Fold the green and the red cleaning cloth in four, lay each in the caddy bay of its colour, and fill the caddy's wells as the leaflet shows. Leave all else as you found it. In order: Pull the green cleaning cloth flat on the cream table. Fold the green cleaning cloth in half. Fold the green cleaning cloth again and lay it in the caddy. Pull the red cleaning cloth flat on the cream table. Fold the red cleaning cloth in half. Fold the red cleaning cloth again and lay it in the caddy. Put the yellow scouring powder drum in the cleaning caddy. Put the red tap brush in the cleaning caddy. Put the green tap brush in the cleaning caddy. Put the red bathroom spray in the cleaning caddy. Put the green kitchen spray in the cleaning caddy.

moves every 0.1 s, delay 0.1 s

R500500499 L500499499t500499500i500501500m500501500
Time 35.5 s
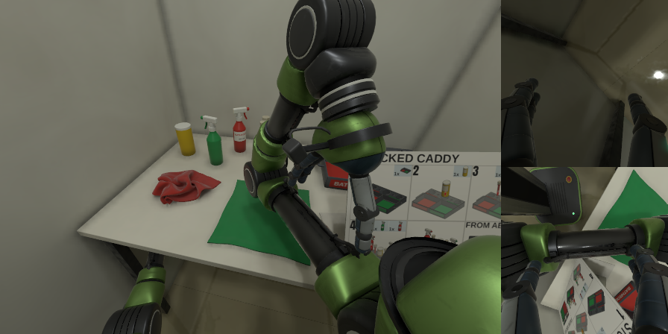C536 R530557300500600500461500592126t500425646i512574647m488574647e510580347 L419703376493588547538546420126t500575645i512426647m488426647e432640279 E476536

L500511489498499499500t500491500i500509500m500509500
L501529474496498498500t500488500i500512500m500512500
L501546459493497498500t500489500i500511500m500511500
L502554452492496497500t500489500i500511500m500511500
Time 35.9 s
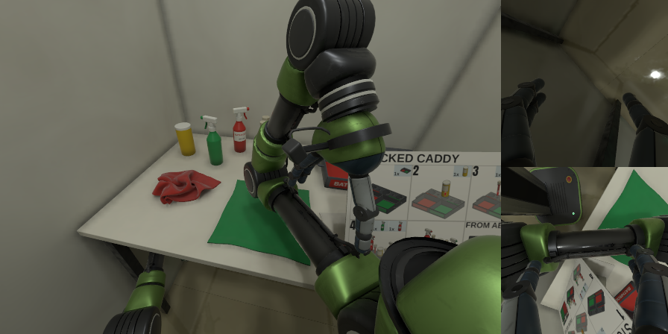C536 R529557300500600500461500592126t500425646i512574647m488574647e510580347 L419709372493589545539544419112t500565646i512436647m488436647e432642277 E476536

L499544455498492497500t500489500i500511500m500511500
L493527463508486496500t500489500i500511500m500511500
L488508463517479496500t500489500i500511500m500511500
R500499498 L486496454519474495500t500489500i500511500m500511500
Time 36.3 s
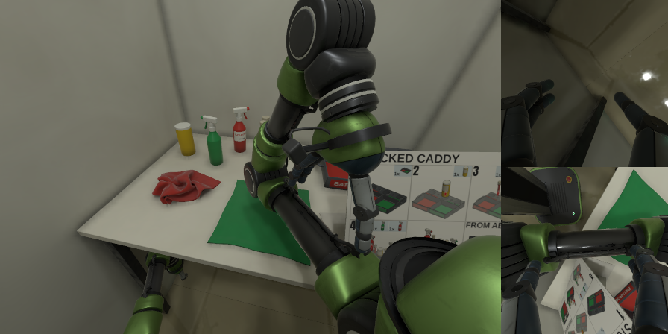C536 R530557300500600500461500592126t500425646i512574647m488574647e510580347 L417722357491588546552544427082t500550646i512451647m488451647e433654260 E476536

L486488441518472494500t500489500i500511500m500511500
L485483433515471493500t500489500i500512500m500512500
L483481429512471493500t500489500i500512500m500512500
L480480429510470494500t500496500i500503500m500503500
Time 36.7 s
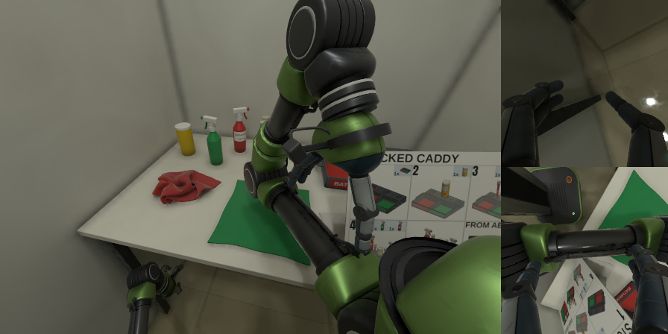C536 R529557300500600500461500592126t500425646i512574647m488574647e510580347 L413718340481580556572550452058t500538646i512463647m488463647e437662238 E476536

L478479430509470494500t500489498i500508499m500508499
L477476431510469494500t500495500i500505500m500505500
L481479445508475496500t500490497i500509498m500509498
L489486466505484498500t500479493i500518495m500518495
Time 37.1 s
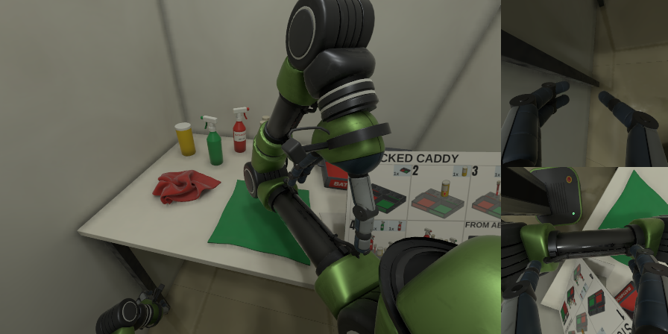C536 R529557301500600500461500592126t500425646i512574647m488574647e510580347 L404710315466576556588547489039t500528645i512472646m488472646e448665209 E476536

Lt500501500i500500501m500500501
Lt500508503i500495502m500495502
hold
hold
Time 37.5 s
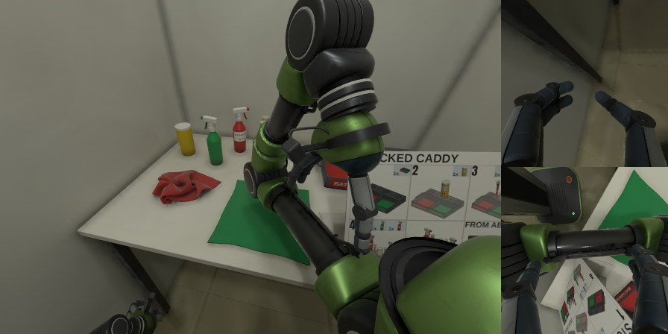C536 R529557301500600500461500592126t500425646i512574647m488574647e510580347 L403709311463575555588547495035t500526645i512474647m488474646e450664206 E476536

hold
R501497499 L500496500i500499500m500499500
R501493499e500494500 L500492500e500493501
R500487499e500488500 L500486500e500487501
R500481499e500482500 L500481499e500480501
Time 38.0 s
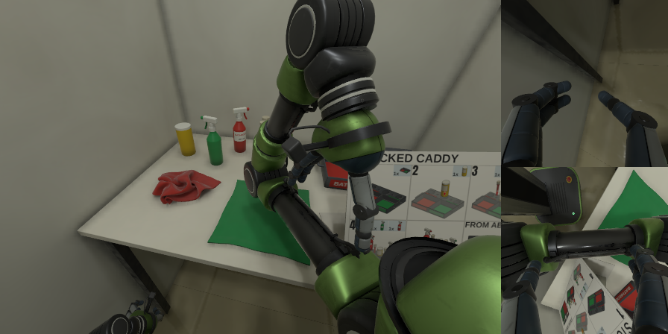C536 R529556301500600500461500592126t500425646i512574647m488574647e510579347 L403708311463575555588547495040t500529646i512472647m488472647e450664206 E476536

R500476499e500478500 L500476499e500477501
R501471499e500472500 L500471499e500475501
R501467499e500468500 L500467500e499474501
R501469499e500470500 L500469500e499473501
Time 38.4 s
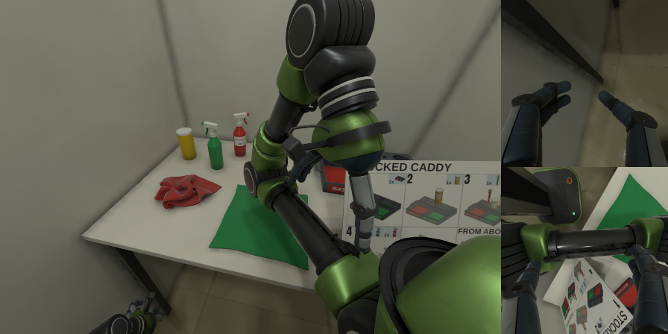C536 R529556301500600500461500592126t500425646i512574647m488574647e510577347 L403708311463575555588547495040t500529646i512472647m488472647e450663206 E476536

R500470499e500471500 L500470500e499473501
R500472499e500473500 L500472499e500473501
R500473499e500475500 L500473499e500473501
R500473499e500474500 L500473499e500473501
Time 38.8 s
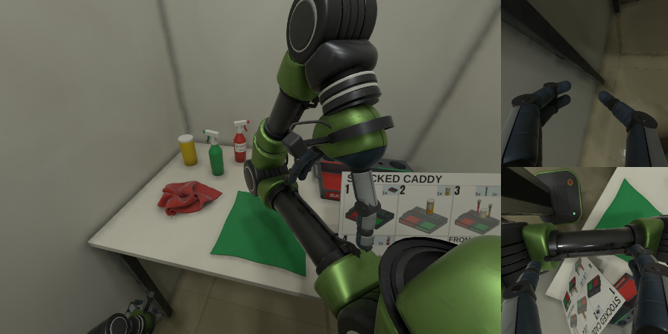C536 R529555301500600500461500592126t500425646i512574647m488574647e510577348 L403707311463575555588547495040t500529646i512472647m488472647e450663206 E476536

R500473499e500474500 L500472500e500473501
R501473499e500474500 L500473500e500473501
R501474499e500475500 L500473500e500473501
R501473499e500474500 L501473499e500473500
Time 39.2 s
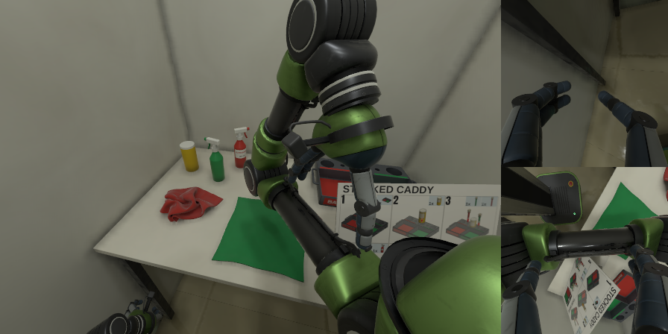C536 R529555301500600500461500592126t500425646i512574647m488574647e510577348 L403707311463575555588547495040t500529646i512472647m488472647e450663206 E476536

R500473499e500474500 L501473499e500473500
R500472499e500473500 L501472499e500473501
R500473499e500474500 L500473500e500473501
R501472499e500473500 L500472500e499473501
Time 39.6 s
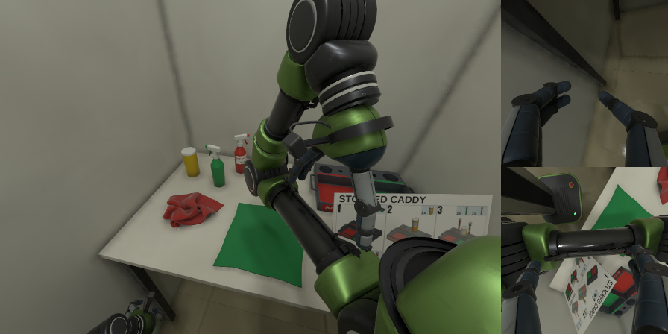C536 R529555301500600500461500592126t500425646i512574647m488574647e510577348 L403707311463575555588547495040t500529646i512472647m488472647e450663206 E476536

R501473499e500474500 L500473500e500473501
R501473498e500474500 L500473499e500473501
R500473498e499474500 L500473499e500473501
R500473498e499475500 L500473499e500473501
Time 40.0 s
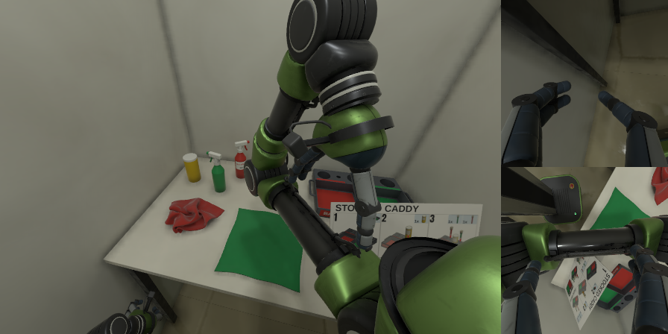C536 R530555301500600500461500592126t500425646i512574647m488574647e510577347 L403707311463575555588547495040t500529646i512472647m488472647e450663206 E476536

R500473499e500474500 L500472499e500473501
R501473499e500474500 L500472499e500473501
R501472499e500474500 L500472500e500473501
R501473499e500474500 L501473500e500473501
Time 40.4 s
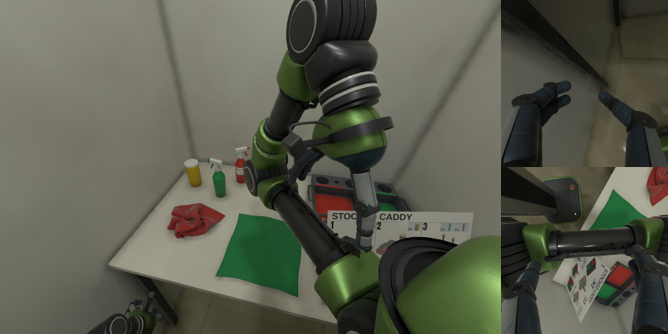C536 R529555301500600500461500592126t500425646i512574647m488574647e510578347 L403707311463575555588547495040t500529646i512472647m488472647e450664206 E476536

R500473499e500474500 L501473500e500473501
R500475499e500477500 L501475499e500473500
R500479499e500480499 L500478499e500473500
R501484499e500485499 L500484499e500478500
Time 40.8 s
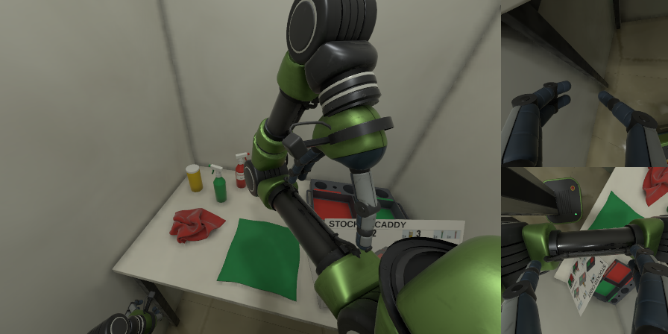C536 R529555301500600500461500592126t500425646i512574647m488574647e510578347 L403708311463575555588547495040t500529646i512472647m488472647e450663206 E476536

R501490499 L500490499
L500495499
hold
hold
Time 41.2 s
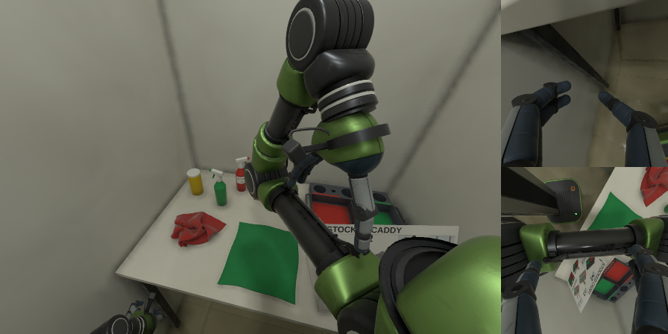C536 R529557301500600500461500592126t500425646i512574647m488574647e511580347 L403709311463575555588547495040t500529646i512472647m488472647e450664206 E476536

R500499498
hold
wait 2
R501497499 L500497500
R501493499e500494500 L500492500e499493501
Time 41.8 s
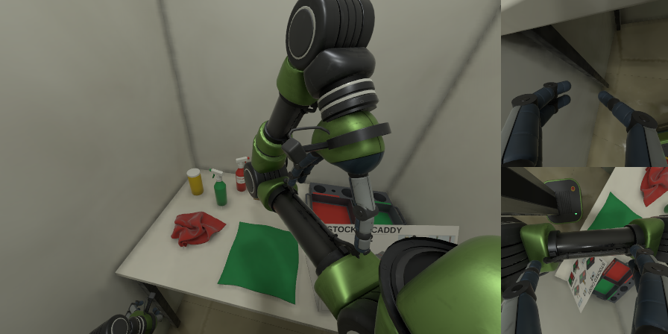C536 R529557301500600500461500592126t500425646i512574647m488574647e510580347 L403709311463575555588547495040t500529646i512472647m488472647e450664206 E476536

R501487499e500488500 L500487500e499487501
R500481499e500483500 L501481499e500480501
R500477498e500478500 L501477499e500477501
R500471498e500473500 L501471499e500475501
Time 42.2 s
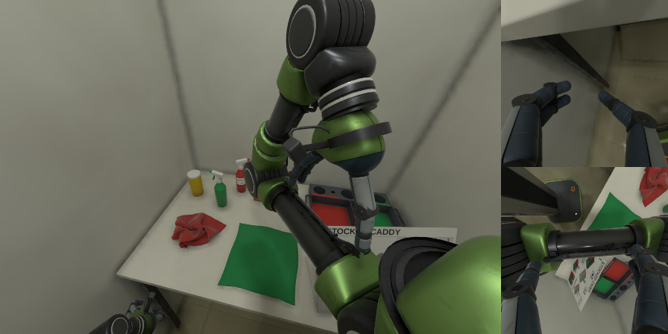C536 R529556301500600500461500592126t500425646i512574647m488574647e510579347 L403709311463575555588547495040t500529646i512472647m488472647e450663206 E476536

R501468499e500469500 L500467499e499474501
R501468499e500469500 L500467499e499473502
R501470499e500472500 L500470499e499473501
R500472499e500473500 L500472499e499473501
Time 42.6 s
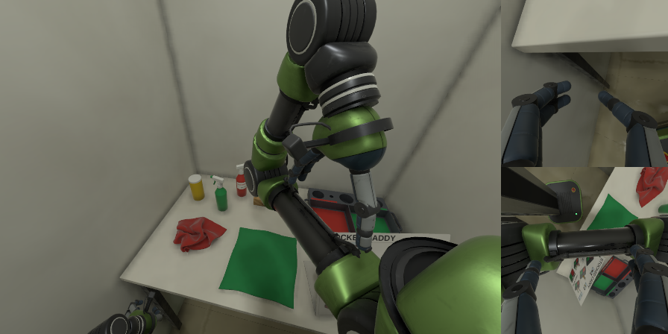C536 R529555301500600500461500592126t500425646i512574647m488574647e510578347 L403707311463575555588547495040t500529646i512472647m488472647e450664206 E476536

R500472499e500474500 L500473500e499473501
R500472499e500473500 L500472500e499473501
R501473498e500474500 L501473499e499473501
R501472498e500473500 L501472499e500473501
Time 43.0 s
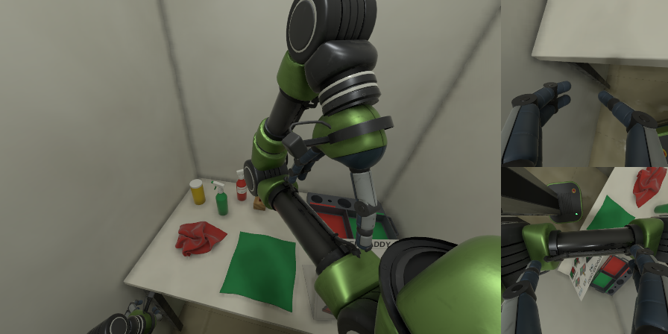C536 R529555301500600500461500592126t500425646i512574647m488574647e510577347 L403707311463575555588547495040t500529646i512472647m488472647e450663206 E476536

R501473498e500474500 L501473499e500473501
R501472499e500473500 L500471499e499473501
R500473499e500474500 L500472499e499473501
R500473499e500475500 L500473499e500473501
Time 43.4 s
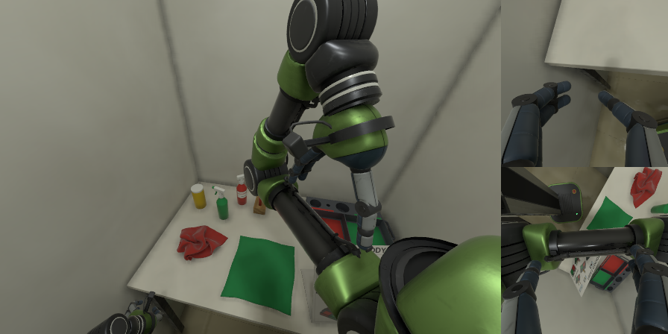C536 R530555301500600500461500592126t500425646i512574647m488574647e510577347 L403707311463575555588547495040t500529646i512472647m488472647e450663206 E476536

R500473499e500474500 L500473499e499473501
R501473498e500475500 L500474499e499473501
R501473498e500474500 L500472499e499473501
R501472498e500474500 L501472499e499473501
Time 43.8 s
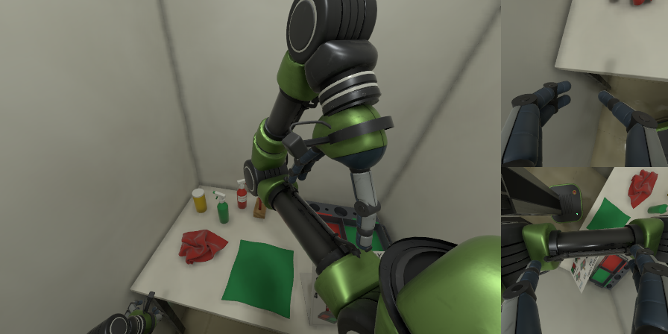C536 R529555301500600500461500592126t500425646i512574647m488574647e510577347 L403707311463575555588547495040t500529646i512472647m488472647e450663206 E476536

R500472499e500474500 L501472499e499473501
R500473499e500474500 L501473499e499473501
R500473499e500474500 L500472499e499473501
R501473498e500474500 L500472500e499473501
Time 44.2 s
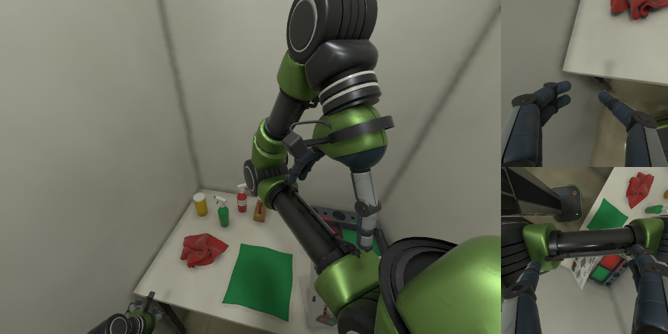C536 R529555301500600500461500592126t500425646i512574647m488574647e510577347 L403707311463575555588547495040t500529646i512472647m488472647e450663206 E476536

R501473498e500474500 L500473500e499473501
R501473498e500474500 L500473499e499473501
R501473499e500474500 L501473499e500473501
R501474499e500476500 L500474499e500473501
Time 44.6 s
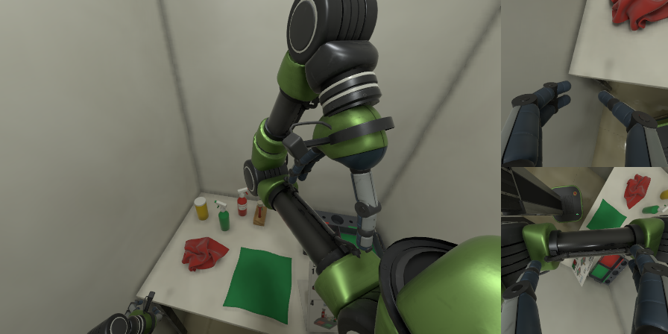C536 R529555301500600500461500592126t500425646i512574647m488574647e510578347 L403707311463575555588547495040t500529646i512472647m488472647e450664206 E476536

R500478499e500480499 L501478499e500473501
R500484498e500485499 L500483499e500478501
R500490498 Le500486501
hold
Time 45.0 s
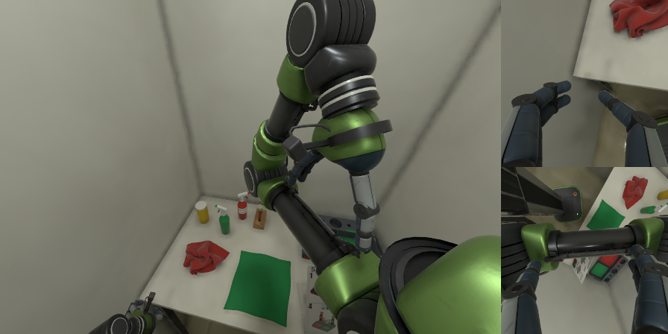C536 R529557301500600500461500592126t500425646i512574647m488574647e510580347 L403709311463575555588547495040t500529646i512472647m488472647e450664206 E476536

hold
hold
R501499499 L501498499 E499502
E487519
E469546
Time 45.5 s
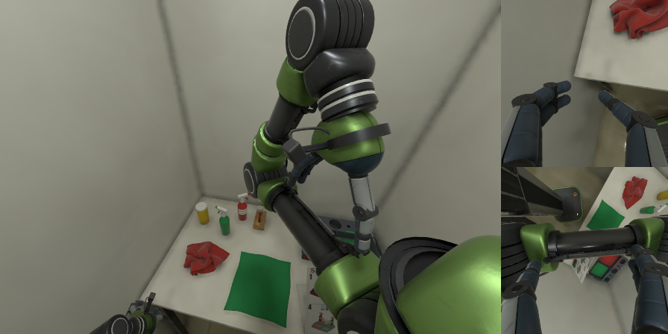C536 R529557301500600500461500592126t500425646i512574647m488574647e510580347 L403709311463575555588547495040t500529646i512472647m488472647e450664206 E476536

E450573
E444583
E453569
hold
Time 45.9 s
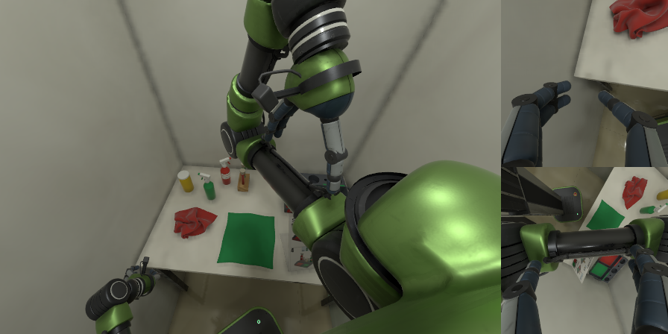C552 R515551308500600500444500583126t500425646i512574647m488574647e488574350 L389703295454575547588547511040t500529646i512472647m488472647e455659200 E466551

hold
hold
hold
hold
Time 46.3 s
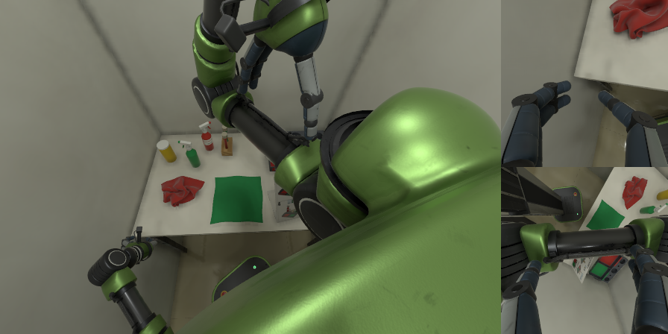C558 R510549310500600500439500579126t500425646i512574647m488574647e480572350 L385701288451575544587547517040t500529646i512472647m488472647e457657198 E462557

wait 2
R496510502487498485500t500508500i500492500m500492500 L510499498500500498500
R491522505475496471500t500512500i500488500m500488500 L519500497500499496500
R486532507465494457500t500511500i500489500m500489500 L527501496499499494500
R484535508465492452500t500510499i500490499m500490499 L528501496499499494500
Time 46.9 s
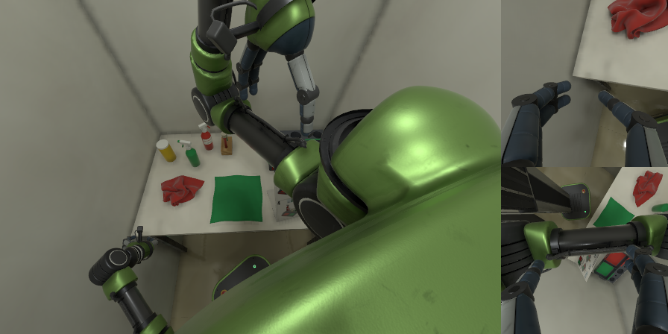C557 R509552311513599489438517577117t500432646i512566647m488566647e478582347 L387701288452576544587545518040t500529646i512472647m488472647e457657197 E462557

R484535507466490450500t500511500i500489500m500489500 L529500496499499494500
R485536506468488449500t500511500i500489500m500489500 L530499495499499494500
R485537506470486449500t500512500i500488500m500488500 L531499494499499494500
R484538506472484449500t500511500i500489500m500489500 L531499494498500494500
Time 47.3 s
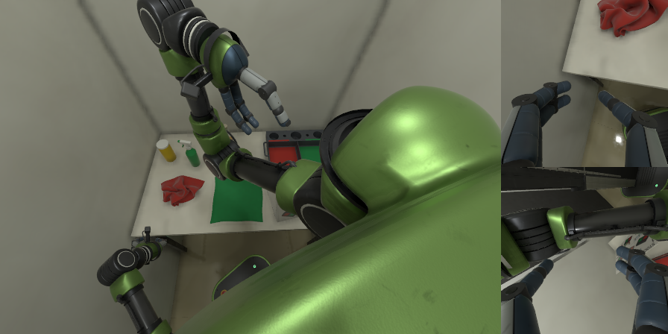C558 R505562312563565458458574552090t500446646i512552647m488552647e482621326 L397702286456580542590540518040t500529646i512472647m488472647e461656193 E462557

R482540507474482449500t500511500i500489500m500489500 L531499494498500493500
R481542508474480449500t500511500i500488500m500488500 L531500494498500493500
R480545509475478449500t500512500i500488500m500488500 L531500495498500493500
R480548509475476450500t500508500i500493500m500493500 L532500494498501493500
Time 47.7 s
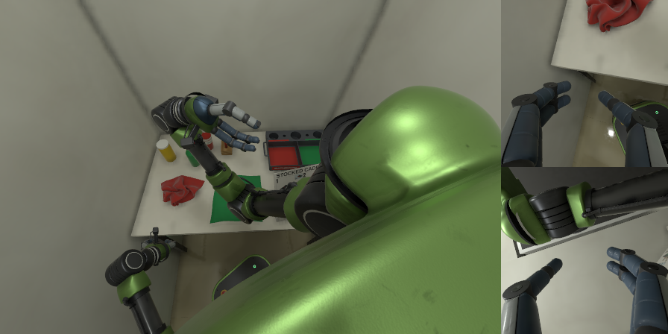C557 R500574316593503463505598520062t500460646i512539647m488539647e500646302 L407701285462584540593533518040t500529646i512472647m488472647e461655189 E462557

R480551508475475451500t500509498i500493499m500493499 L533499494498501493500
R479554508475473452500t500503500i500497500m500497500 L534498494498501493500
R479558508474472452500t500509498i500493499m500493499 L535499494498501493500
R478562509473471454500t500519494i500485496m500485496 L536499493497501493500
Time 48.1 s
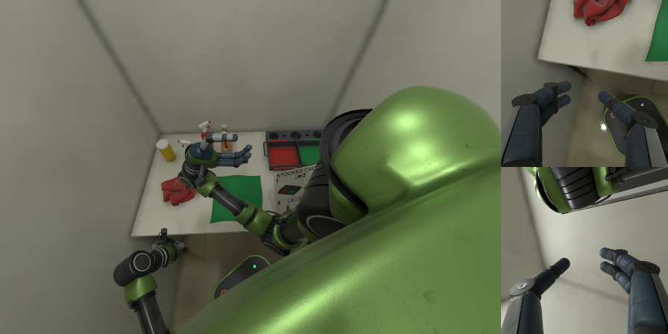C557 R491591320579439502561579501042t500470645i512530647m488529647e535658276 L419701283470588538595526516040t500529646i512472647m488472647e462654184 E462557

R478567510471470455500t500504499i500496499m500496499 L538499493497502492500
R478571510469470457500t500493502i500504501m500504501 L540499493497503491500
R478574511467470460500 L541500493496503491500
R477576511465472463500 L541500493496503491500
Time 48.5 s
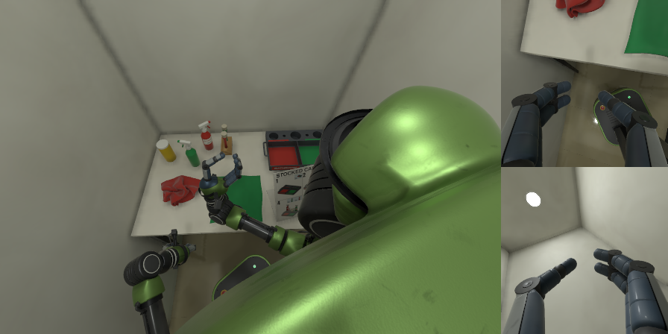C557 R482612325531418547592539508033t500475644i512525646m488525646e561653264 L431701281479591535597518514040t500529646i512472647m488472647e460652179 E462557

R476576513463474467500 L541500493496503491500
R474575514461476470500 L541501493496504491500
R473575514460479474500 L540503494496504491500
R473574514458482477500 L539504494495504492500
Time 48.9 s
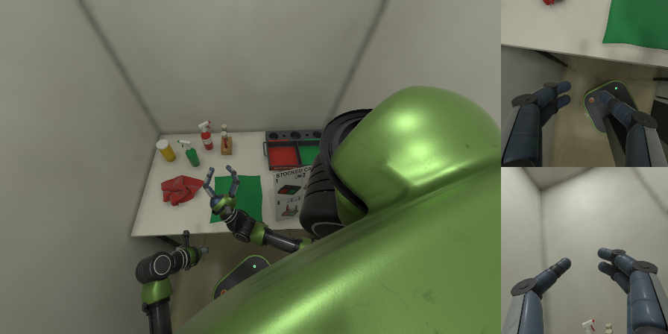C557 R473635330489437577596513524039t500471645i512528646m488528646e573648261 L443702279487594531599510510040t500529646i512472647m488472647e457652177 E462557

R473574513457486480500 L537506495495503492500
R473574513455489482500 L535507496494503493500
R474575511454492484500 L531510496494502493500
R476577509454495485500 L528513496494501494500
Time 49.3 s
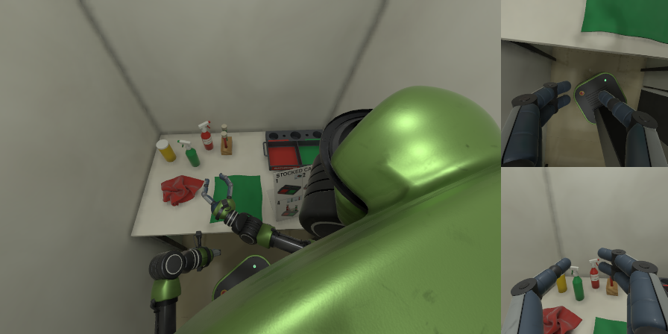C557 R463664336463492592592505538040t500471645i512528646m488528646e575647258 L458704277498597525600501506040t500529646i512472647m488472647e451652177 E462557

R480578506453497485500 L525517496493500495500
R484579503452499485500 L522520496493499496500
R490580500450502484500 L519524496492499498500
R496580496449504482500 L515527496492498499500
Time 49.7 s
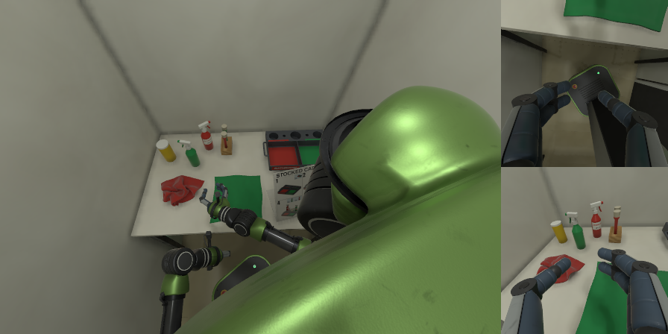C557 R456692338463546581593510536040t500471645i512528646m488528646e565651258 L466710275503598517600496506040t500529646i512472647m488472647e448653179 E462557

R504577491447506481500 L513531496491497500500
R512571486445508480500 L510533495491496500500
R519560481444509479500 L509535494491495501500
R523546480446509479500 L507535493491495502500
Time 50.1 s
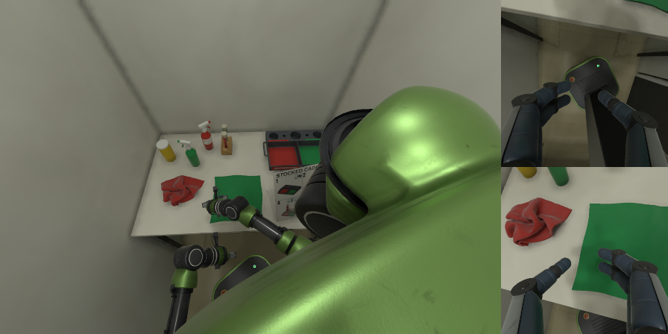C557 R458718334482590541597509524040t500471645i512528646m488528646e550656264 L470720274502600507599497510040t500529646i512472647m488472647e447654183 E462557

R519527484461506484500 L504525495493496502500
L502513497
R505503496492501496500
hold
